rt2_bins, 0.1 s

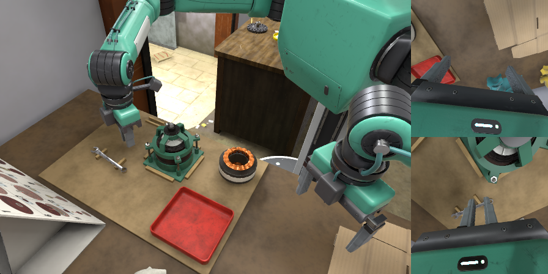R 677 -59 921, 0 0 -100, -16 99 0, 17. L 441 369 1014, 0 0 -100, 0 100 0, 110. Base. Camera 754 502 1446, -35 -63 -69, -89 46 2

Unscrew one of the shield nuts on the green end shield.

0 122 131 132 128 127 89 215 128 128 128 128 128 128 0 128 128 128
